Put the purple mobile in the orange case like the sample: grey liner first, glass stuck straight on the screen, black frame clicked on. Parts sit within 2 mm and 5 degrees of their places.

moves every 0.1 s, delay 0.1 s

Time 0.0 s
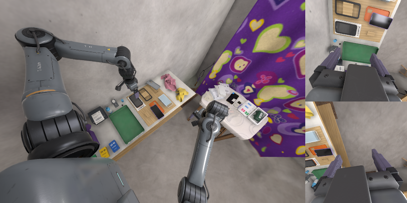C562 R576660297500600500561500421094e543634218 L469656354500600500561500421094e403559341

hold
B501501496
B504503486
B509506473
B513508460
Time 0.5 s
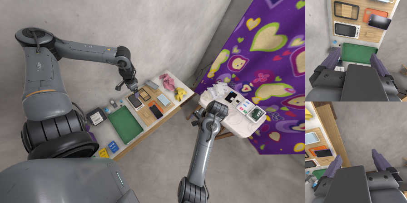C562 R575659295500600500560500420094e540633217 L469656354500600500560500420094e403558343

B516510449
B519512440
B521514433
B522515429
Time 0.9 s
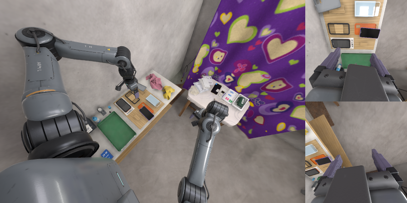C562 R574660294500600500557500418094e538634216 L471657356500600500557500418094e404559346

B523514427
B523514428
B522513432
B520512439
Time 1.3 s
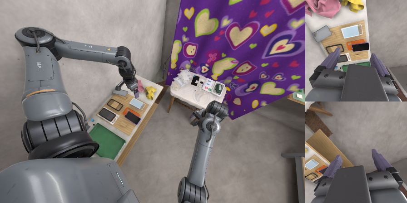C562 R574657291500600500557500418094e537631213 L471654353500600500557500418094e405556343

B517511447
B513509457
B509506470
B505503483
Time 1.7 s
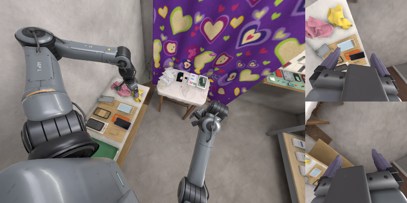C561 R574658296500600500560500420094e540632218 L468654354500600500560500420094e401556341

hold
hold
hold
hold
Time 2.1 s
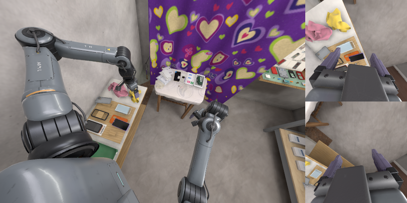C561 R572657296500600500562500421094e539631216 L465654352500600500562500421094e399556339

hold
L498504497500509500500
L496508493500520500500
L493513489500530500500
L491516487500537500500
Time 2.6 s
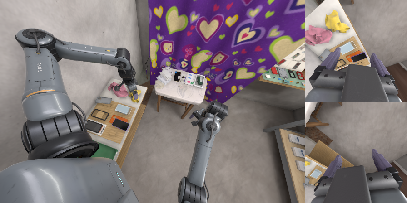C561 R572657296500600500561500421094e539631216 L464656350500600500544500410094e397559338

L490518485500541500500
L491518484500542500500
L492518484500542500500e488529492
L491518485500542500500e491516493
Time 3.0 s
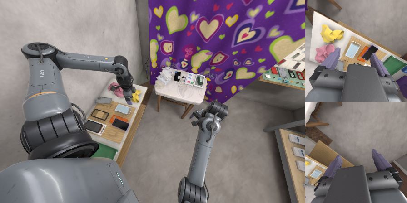C561 R572657296500600500561500421094e539631216 L460664343500600500482500402094e391572335

L489518486500541500500e491510493
L490517486500541500500
L491517485500541500500
L492517485500541500500
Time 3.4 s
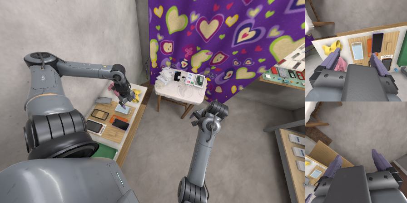C561 R572657296500600500561500421094e539631216 L456671338500600500433500426094e389575332

L490518486500542500500
L490518486500542500500
L491518485500541500500
L491517485500541499500
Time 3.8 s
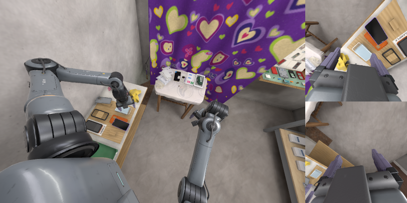C561 R572657296500600500561500421094e539631216 L451680330499600500401499489094e385580329

L491517485500542499500
L491518485500542500500e492511490
L491517486500542500500e492513488
L491517485500542500500
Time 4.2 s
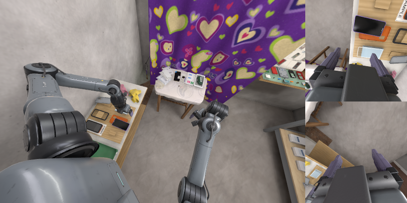C561 R572657296500600500561500421094e539631216 L448687325500600500410500544094e382583325

L490518485500542500500
L491518485500541500500
L491518485500541499500
L492517486500542499500e502497503
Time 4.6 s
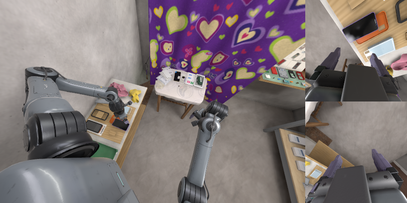C561 R572657296500600500561500421094e539631216 L443696317500600500462500592094e381585323

L490517486500542500500
L492516486500540500500
L493514488500533500500
L495510491500524500500
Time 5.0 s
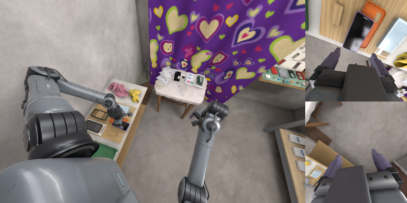C561 R572657296500600500561500421094e539631216 L439703311500600500516500599094e381585323

L497505496500513500500
hold
hold
hold
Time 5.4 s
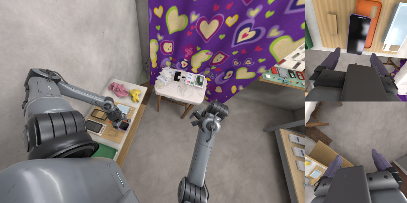C561 R572657296500600500561500421094e539631216 L438706309500600500538500592094e380587322

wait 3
L496505502500500500490
L490511503
L483518505500499499500
L480524507
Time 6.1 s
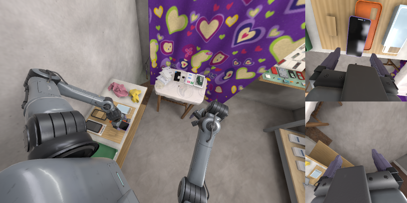C561 R572657296500600500561500421094e539631216 L435709310500600500538500593094e379587321

L483523505
L490518503
L496514502
L498510501
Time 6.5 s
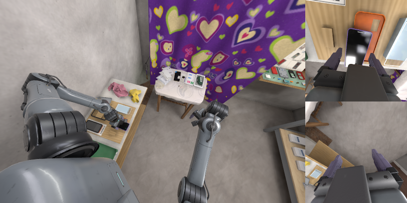C561 R572657296500600500561500421094e539631216 L429717312500600500537500593084e378590318

L500505500
hold
hold
L500500500500500500483
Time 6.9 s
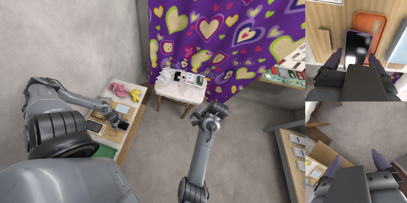C561 R572657296500600500561500421094e539631216 L428720312500600500537500593084e377593316

hold
hold
hold
hold
hold
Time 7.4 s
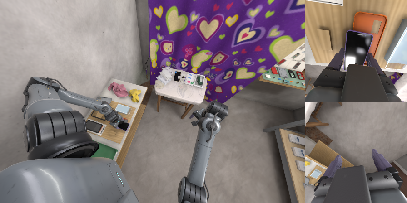C561 R572657296500600500561500421094e539631216 L428720312500600500537500593070e377593316

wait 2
L500491500
L498482498e510474522
L491479489500499500500e517465530
L482481478500497500500e520466528
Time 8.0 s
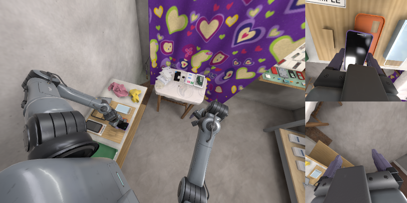C561 R572657296500600500561500421094e539631216 L427714310500600500537500593070e381584324

L474489469499497500500e515477518
L472497467500497500500e506491506
L476503470500497500500e498503497
L482506478500498500500e493506493
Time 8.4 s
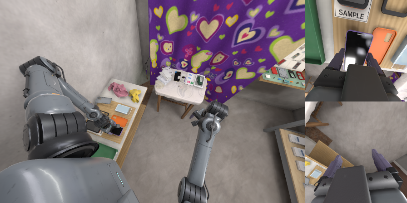C561 R572657296500600500561500421094e539631216 L416712296500600500532500595070e384578328

L489510488e492511490
L496513495
L500509499
hold
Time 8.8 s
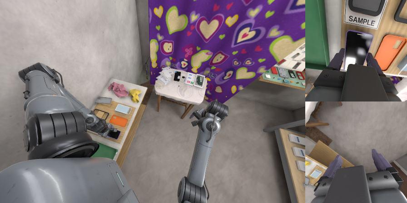C561 R572657296500600500561500421094e539631216 L413717293500600500531500595070e381583324

hold
hold
L501502500500499500500
L501505501
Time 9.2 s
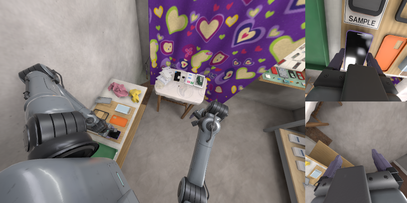C561 R572657296500600500561500421094e539631216 L413717293500600500531500595070e381583324

L500506501
L500505500
L500504500
L500503500
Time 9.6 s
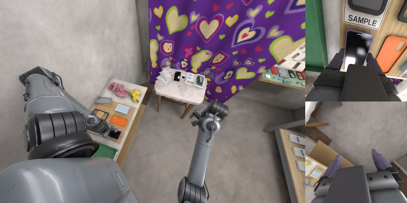C561 R572657296500600500561500421094e539631216 L413720293500600500531500595070e379585322

hold
L500500500
hold
hold
L500500500500500500509
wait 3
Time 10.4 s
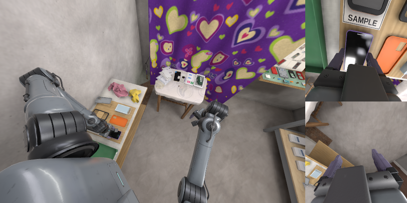C561 R572657296500600500561500421094e539631216 L413720293500600500531500595074e379586322

hold
hold
L500494500
L500484500
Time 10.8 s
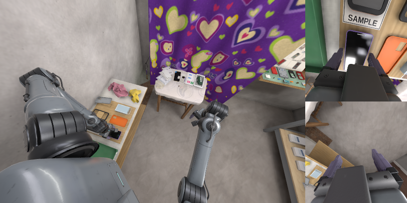C561 R572657296500600500561500421094e539631216 L413719293500600500531500595079e380585322

L496478511500499500509
L491480527500498500500
L486486540500497500500
L484492545500496500500
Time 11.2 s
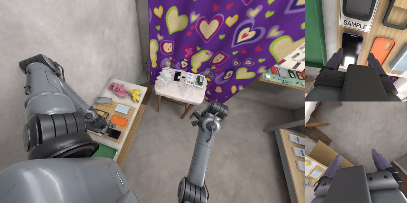C561 R572657296500600500561500421094e539631216 L409711304500600500528500596084e388572332

L483496547499496500500
L483497548500496500500e512484509
L483497548500496500500e508486504
L483497547500496500500
